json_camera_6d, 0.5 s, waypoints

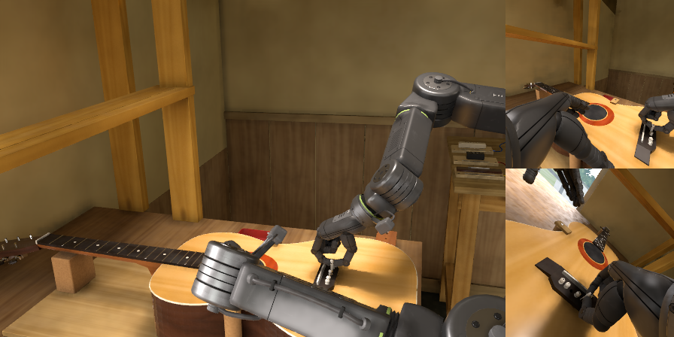R 149 184 929, -4 94 34, -95 -14 29, 0, tips 15 30 91, 16 45 92, 6 37 55, -9 35 49, -18 34 45. L 8 164 784, 53 46 71, 61 37 -70, 81, tips 13 10 103, 18 -89 104, 3 -90 105, -11 -90 102, -24 -88 86. Base. Camera 1479, -4 -95 -32
{"right": {"position": [0.149, 0.184, 0.929], "rotation": [-0.321, 0.310, -0.895, -0.946, -0.140, 0.291], "gripper": 0.000, "thumb": [0.015, 0.030, 0.091], "index": [0.016, 0.045, 0.092], "middle": [0.006, 0.037, 0.055], "ring": [-0.009, 0.035, 0.049], "little": [-0.018, 0.034, 0.045]}, "left": {"position": [0.008, 0.164, 0.784], "rotation": [0.588, -0.804, 0.089, 0.613, 0.371, -0.697], "gripper": 0.081, "thumb": [0.013, 0.010, 0.103], "index": [0.018, -0.089, 0.104], "middle": [0.003, -0.090, 0.105], "ring": [-0.011, -0.090, 0.102], "little": [-0.024, -0.088, 0.086]}, "base": [0.000, 0.000, 0.000]}

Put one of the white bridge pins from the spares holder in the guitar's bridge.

{"right": {"position": [0.149, 0.192, 0.931], "rotation": [-0.321, 0.310, -0.895, -0.946, -0.140, 0.291], "gripper": 0.000, "thumb": [0.016, 0.037, 0.088], "index": [0.017, 0.038, 0.088], "middle": [0.006, 0.037, 0.054], "ring": [-0.009, 0.036, 0.048], "little": [-0.018, 0.035, 0.043]}, "left": {"position": [0.008, 0.164, 0.784], "rotation": [0.589, -0.803, 0.089, 0.613, 0.372, -0.697], "gripper": 0.081, "thumb": [0.013, 0.010, 0.103], "index": [0.018, -0.089, 0.104], "middle": [0.003, -0.089, 0.105], "ring": [-0.011, -0.090, 0.102], "little": [-0.024, -0.088, 0.086]}, "base": [0.000, 0.000, 0.000]}
